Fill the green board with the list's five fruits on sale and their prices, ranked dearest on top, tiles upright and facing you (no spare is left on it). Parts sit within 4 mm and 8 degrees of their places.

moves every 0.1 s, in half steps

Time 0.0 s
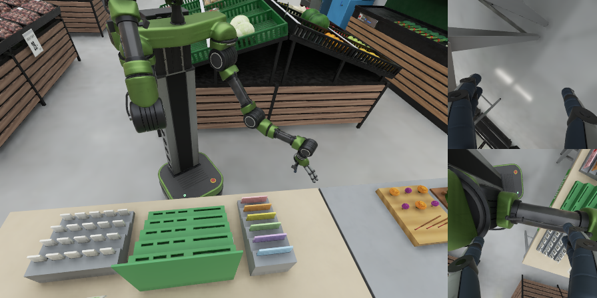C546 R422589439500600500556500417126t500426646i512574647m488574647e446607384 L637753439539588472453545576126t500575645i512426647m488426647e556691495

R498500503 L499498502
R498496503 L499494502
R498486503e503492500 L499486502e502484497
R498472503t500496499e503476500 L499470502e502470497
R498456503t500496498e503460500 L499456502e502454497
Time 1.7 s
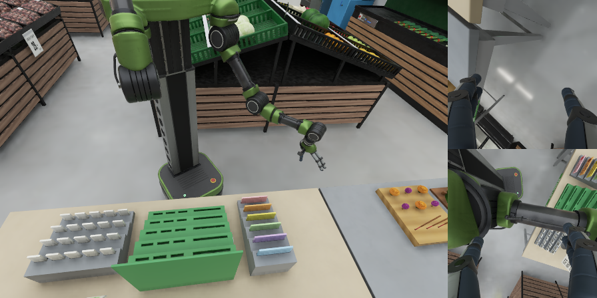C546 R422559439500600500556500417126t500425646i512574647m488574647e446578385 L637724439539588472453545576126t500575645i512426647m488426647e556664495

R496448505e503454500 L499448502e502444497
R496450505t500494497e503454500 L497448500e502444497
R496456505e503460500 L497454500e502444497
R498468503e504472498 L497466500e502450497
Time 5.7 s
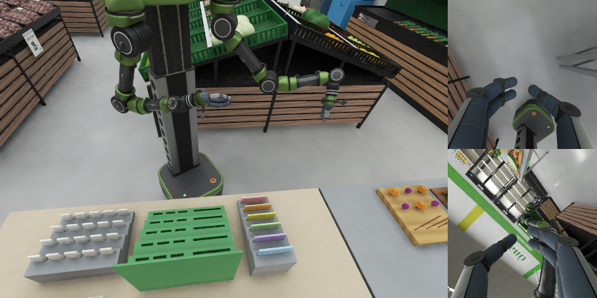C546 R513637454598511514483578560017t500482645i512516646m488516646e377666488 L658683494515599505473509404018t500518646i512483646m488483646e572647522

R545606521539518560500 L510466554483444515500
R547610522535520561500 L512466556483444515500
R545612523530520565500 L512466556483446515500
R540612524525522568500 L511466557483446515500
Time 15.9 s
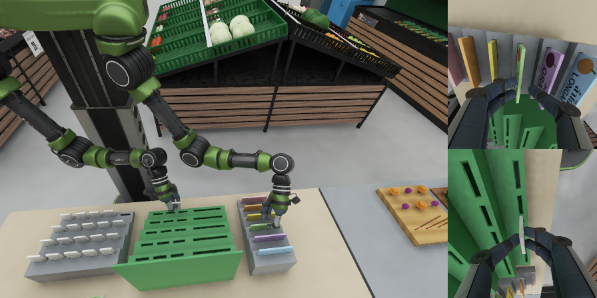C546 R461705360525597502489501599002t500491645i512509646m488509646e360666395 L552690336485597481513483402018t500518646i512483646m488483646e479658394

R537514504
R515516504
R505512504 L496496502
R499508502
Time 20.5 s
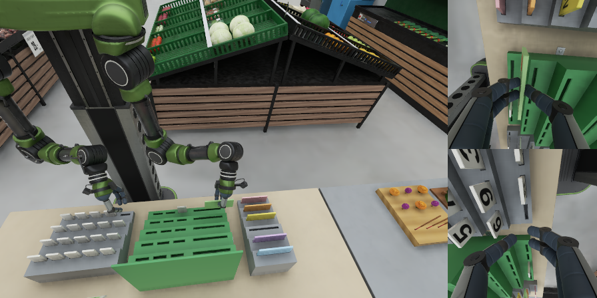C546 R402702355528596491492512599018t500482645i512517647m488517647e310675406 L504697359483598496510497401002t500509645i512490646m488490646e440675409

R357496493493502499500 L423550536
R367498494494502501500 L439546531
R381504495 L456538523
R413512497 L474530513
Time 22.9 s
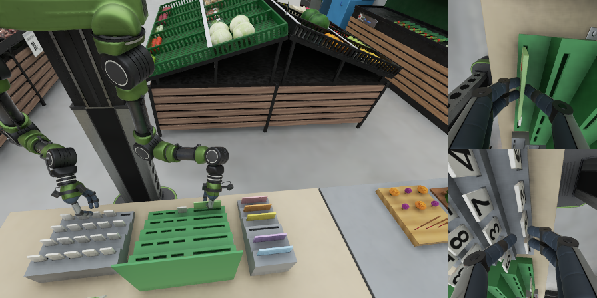C546 R375706353527595488493515599018t500482645i512517647m488517647e287668424 L494708364483598496510498401002t500509645i512490646m488490646e424675415

R498532499497500500500 L498504499
R497544500t500503500i500496500m500496500 L497510500t500493497i500508496
R499544502t500504500i500495500m500495500 L498516499
R499534502i500495500m500495500 L500522500
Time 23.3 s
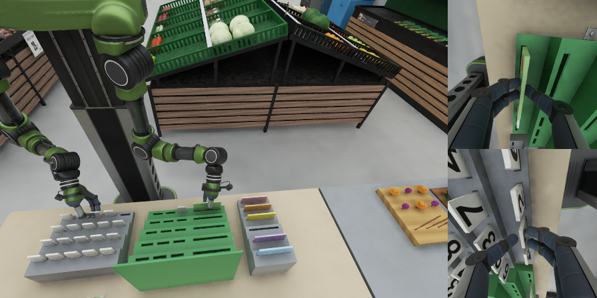C546 R375713353527595487493516599011t500485645i512513647m488514647e286667424 L493710364484598492511494401002t500509645i512490646m488490646e422675416

Rt500504501i500495500m500495500 L500526500502500501500
Rt500504501i500495500m500495500 L500526500
R500502503t500505500i500495500m500495500 L500520500503500500500
Ri500494500m500494500 Li500506498
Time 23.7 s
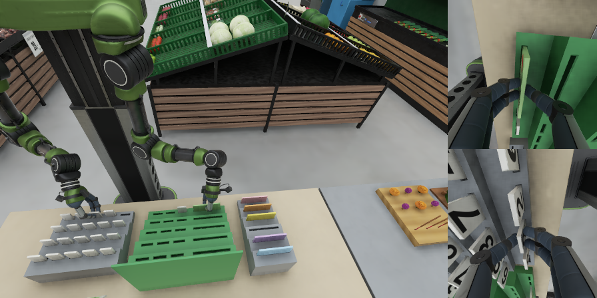C546 R375714353527595487493516598004t500488646i512510647m488510647e286667424 L493713363484598493511495401002t500509645i512490645m488490646e422675416

Ri500498499m500498499
Rt500506497i500496498m500496498
Rt500510495i500494496m500494496
hold
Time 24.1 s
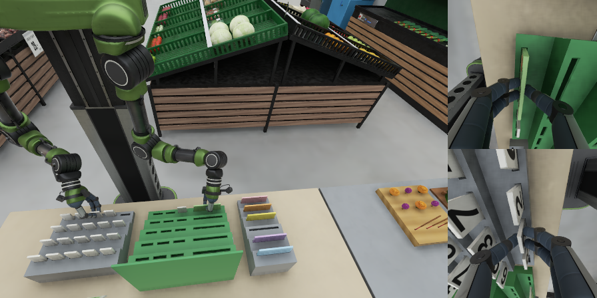C546 R375714353527595487493516599002t500490645i512509647m488509647e286667424 L494714363484598494511496401002t500509645i512490646m488490646e422675416

R500498500i500493497m500493497 Lt500495498i500506498m500505498
R500492500t500508497 L500498500t500498499i500502499m500502499
R500484500 L500496500t500501500i500499500m500499500
R500468500 L500492500t500502500i500498500m500498500
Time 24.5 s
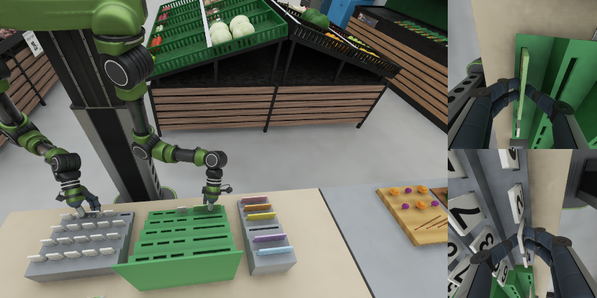C546 R375713353527595487493516598002t500490645i512509646m488509647e286667424 L494714363484598494511496401004t500510646i512489646m488489646e422675416

R501456498 L499486502t500503500i500497500m500497500
R512444489 L499476502t500504500i500496500m500496500
R527444478 L503466500t500507500i500495500m500495500
R556454478503500500500 L514452488i500497500
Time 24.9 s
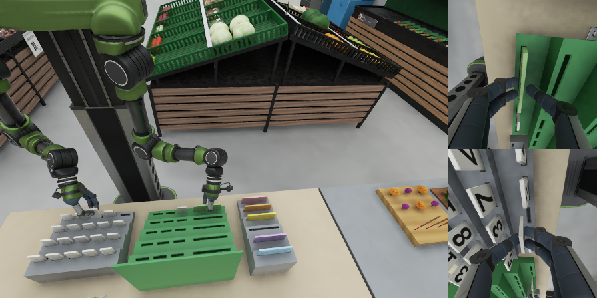C546 R378704351527595487493516598002t500490645i512509647m488509647e289669422 L494710363484599494511496401014t500516646i512484646m488485646e423675416

R581468485 L531442474
R602484497506498499500 L556438452
R613494506507498501500 L576440433497498500500
R618500512509498502500 L592444420494498501500
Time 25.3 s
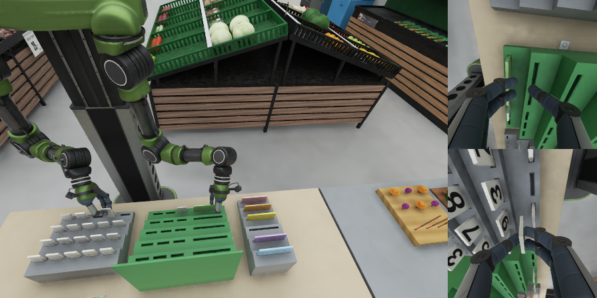C546 R394702350527596490492513599002t500490645i512509647m488509647e302674412 L503700355484598493511495401018t500518646i512484646m488483646e434675411

R620500516509498502500 L596446415493498499500i500499500
R619500518507498501500 L597448416493498499500
R616500518508498499500 L596448415491498498500
R615502520508498499500 L595450417491498498500
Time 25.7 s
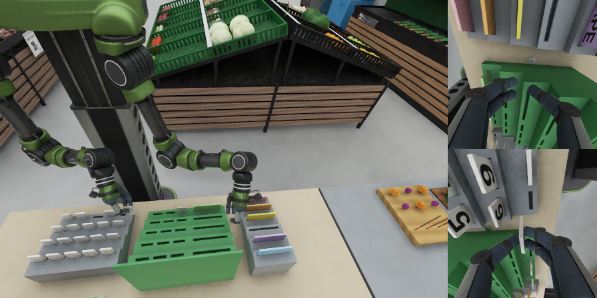C546 R415702353526596495491508599002t500490645i512509647m488509647e319675403 L520692341484598489512491401018t500518646i512483646m488483646e453671401

R615502520510498500500 L596450415490498497500
R615504520508496499500 L595450417490498500500
R616504518507498501500 L597450416490498500500
R613504519506498499500 L597450416491498498500
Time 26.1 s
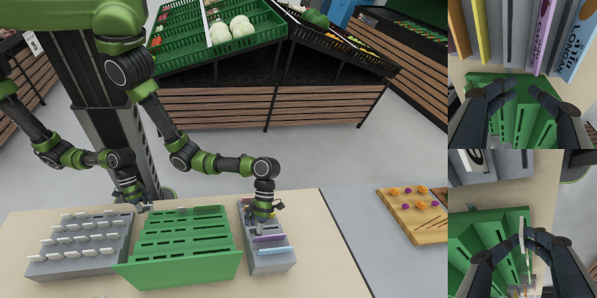C546 R432703356526597499490503599002t500490645i512509647m488509647e336674398 L534685328484598485513487402018t500518646i512483646m488483646e470663392

R610504519 L595452417492500497500
R592510517 L588458422494500498500
R570514515501500498500 L575468432
R542518511 L554484451
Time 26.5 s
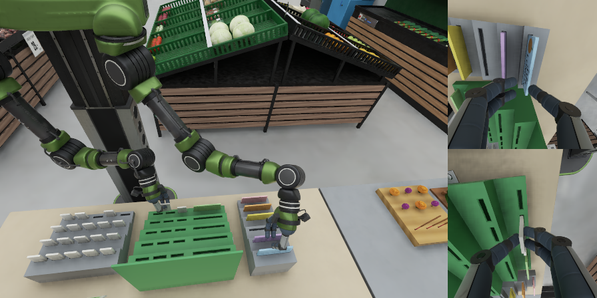C546 R450705359526597501489502599002t500490645i512509647m488509647e350670396 L551678313484597482513484402018t500518646i512483646m488483646e484651383

R523516506 L534500471
R508514503 L516510487
R500510503 L504510495
L500506500
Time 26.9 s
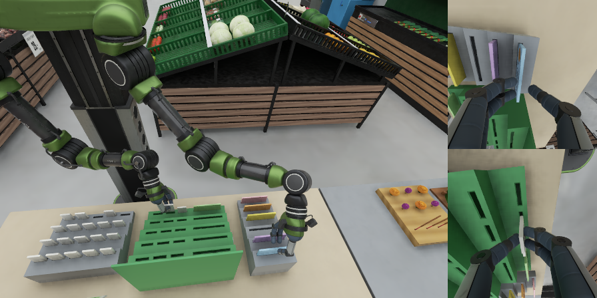C546 R452708359526597501489501599002t500490645i512509647m488509647e352669396 L555680310484597482513483402018t500518646i512483646m488483646e488646380

R499504502
hold
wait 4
R496498502
R496496502 L495496503
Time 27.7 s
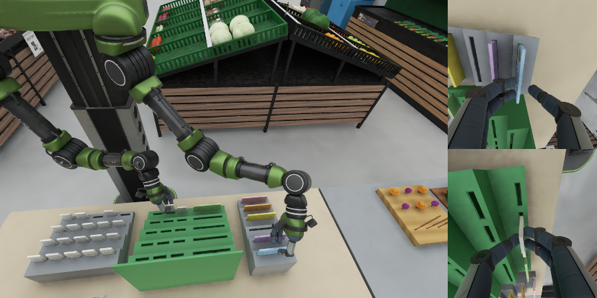C546 R452708359526597501489502599002t500490645i512509647m488509647e352669396 L555680310485597481513483402018t500518646i512483646m488483646e487647380

hold
hold
hold
R496506502496500499500 L496506502498500499500
R495514503493502499500t500507498i500492497m500492497 L496516502
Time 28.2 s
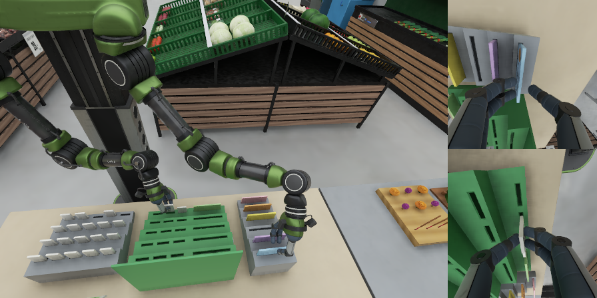C546 R451708359526597501489502599002t500490645i512509647m488509647e352669396 L555680310485597481513483402018t500518646i512483646m488483646e487647380

R495524503493502499500 L496532502
R498526503 L498542503t500496500i500503500m500503500
R499528502500502500500 L498542503t500495500i500504500m500504500
R498526499503502500500 L498532503t500495500i500504500
